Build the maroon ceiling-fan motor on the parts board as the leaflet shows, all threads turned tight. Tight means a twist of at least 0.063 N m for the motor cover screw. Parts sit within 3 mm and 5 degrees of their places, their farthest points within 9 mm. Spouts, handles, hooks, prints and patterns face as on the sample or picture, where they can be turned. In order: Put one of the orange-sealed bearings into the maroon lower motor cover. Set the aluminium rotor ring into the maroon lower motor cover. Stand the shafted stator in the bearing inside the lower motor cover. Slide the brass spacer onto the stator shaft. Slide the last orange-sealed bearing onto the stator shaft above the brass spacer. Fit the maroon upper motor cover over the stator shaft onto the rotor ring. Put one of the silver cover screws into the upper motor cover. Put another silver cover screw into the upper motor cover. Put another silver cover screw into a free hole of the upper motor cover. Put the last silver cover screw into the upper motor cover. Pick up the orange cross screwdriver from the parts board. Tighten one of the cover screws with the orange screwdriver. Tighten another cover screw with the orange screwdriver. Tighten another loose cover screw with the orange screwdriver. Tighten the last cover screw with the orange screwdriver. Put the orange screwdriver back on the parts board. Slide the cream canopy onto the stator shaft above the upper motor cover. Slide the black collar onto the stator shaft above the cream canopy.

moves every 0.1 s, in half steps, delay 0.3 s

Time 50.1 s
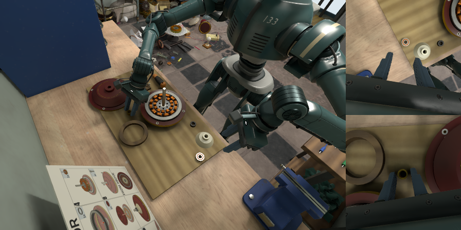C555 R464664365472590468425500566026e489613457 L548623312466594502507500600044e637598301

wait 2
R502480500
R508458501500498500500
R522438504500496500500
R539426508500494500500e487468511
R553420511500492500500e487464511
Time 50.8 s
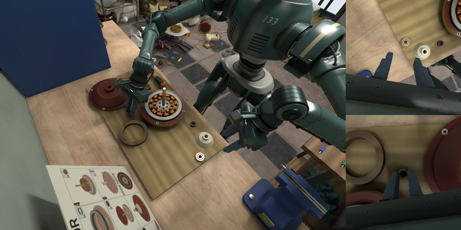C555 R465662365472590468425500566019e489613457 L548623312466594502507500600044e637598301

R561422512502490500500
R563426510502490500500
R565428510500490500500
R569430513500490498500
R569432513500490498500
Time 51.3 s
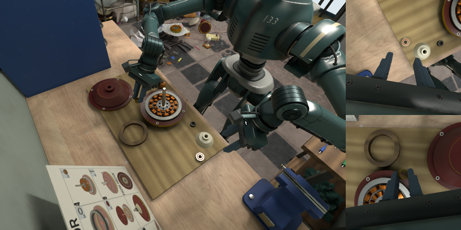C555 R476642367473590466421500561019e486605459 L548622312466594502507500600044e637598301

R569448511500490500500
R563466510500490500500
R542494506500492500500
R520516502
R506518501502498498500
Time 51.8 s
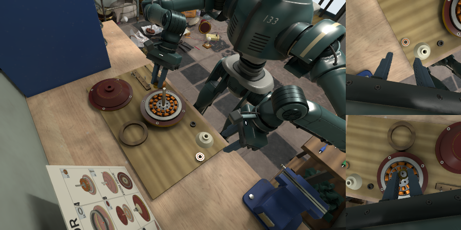C555 R495624370477590463416500554019e484598457 L548623312466594502507500600044e637598301

R502510500
hold
hold
hold
R498506498
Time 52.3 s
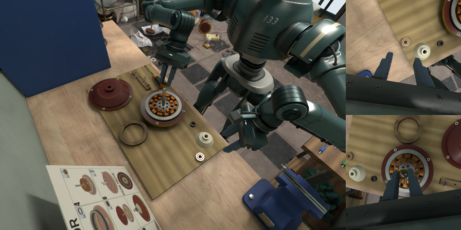C555 R501625371479590463413500550019e485599457 L548623312466594502507500600044e637598301

R496514496
R498514496
R500512498
R500510500
R498508502
hold
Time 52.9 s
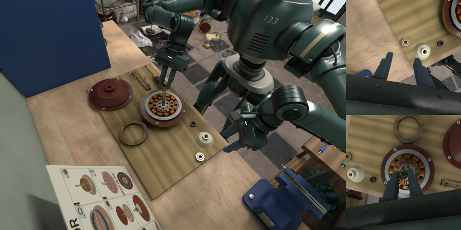C555 R501627370479590463413500550019e485600457 L548623312466594502507500600044e637598301

R500502500
hold
hold
R500516500
R500532500
R500542500
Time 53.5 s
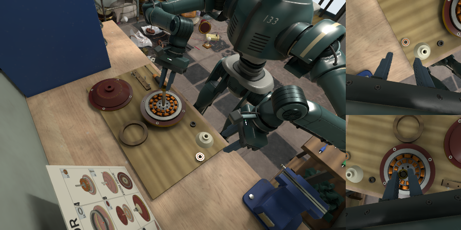C555 R500629370479590463413500550019e485601457 L548623312466594502507500600044e637598301

R500546500
R500550500498500500500
R498550500
R498550500
R498546500
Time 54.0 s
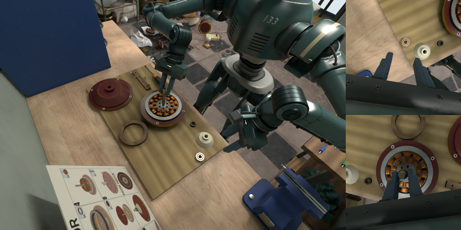C555 R501638370479590463413500550019e486605459 L548622312466594502507500600044e637598301

R498540498
R498530498
R498520498
R498512498
R498506500
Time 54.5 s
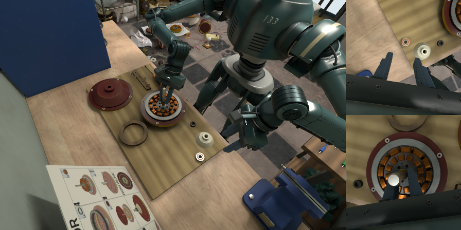C555 R501651370479590462413501550019e488611461 L548622312466594502507500600044e637598301

hold
hold
R498502498502500500510
R498500498502500500508
hold
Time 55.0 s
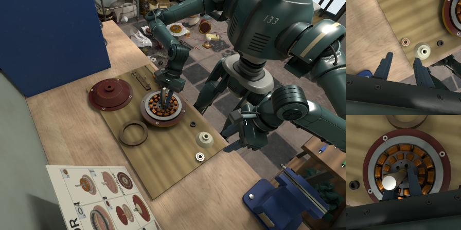C555 R501654370479590462413501550019e488613462 L548622312466594502507500600044e637598301

hold
hold
hold
hold
hold
R502480502500500500517 L496494502500498500500
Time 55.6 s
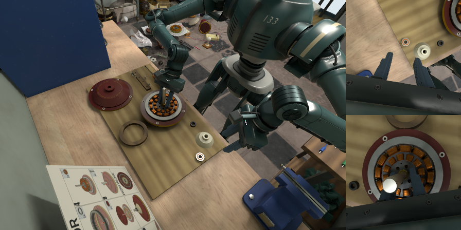C555 R500654370479590463413500550027e488613461 L548623312466594502507500600044e637598301

R503460510 L490498503500496500514
R510452537500498500500 L479536506500486504500
R515452568502496500500 L471576509499474506500
R502456585504494498500 L467596513499472506500
R481458591504492496500 L467600513499474506500
R461462591504492498500 L471600509499476506500
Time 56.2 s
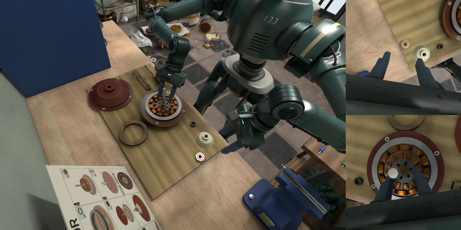C555 R502646374479590462413500549044e487610464 L546625313465594500502500600058e635600301

R447466585504494498500 L479590506499480506500
R438470580504494498500 L487570505500486504500
R434474578502494498500 L494548501500490502500
R432476578504494498500 L498526500
R430474576504494498500 L500510500
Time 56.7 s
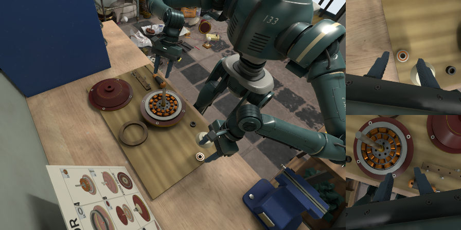C555 R495635398482592464410500544044e486602488 L538652316461592492478500598058e632611304

R431474574502494498500 L500504500
R433476574504494498500
R439476570504494498500
R446478561502494500500
R460486544
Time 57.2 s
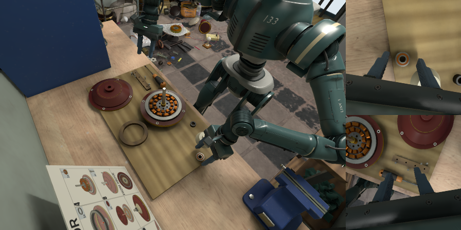C555 R476628419486593466408501538044e494594510 L537659316461591490474500597058e632614305

R473490530502500500500
R487496515
hold
hold
hold
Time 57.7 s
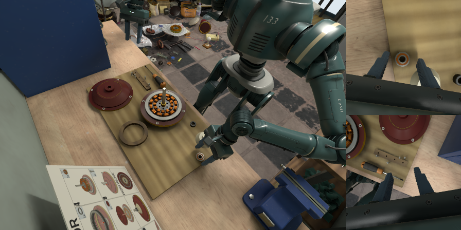C555 R463623434488594467406500535044e499590519 L537659316461591490474500597058e632614305

L500506500
L500512500
L500514500500498502500
L498512500
L500508498500500500500
hold
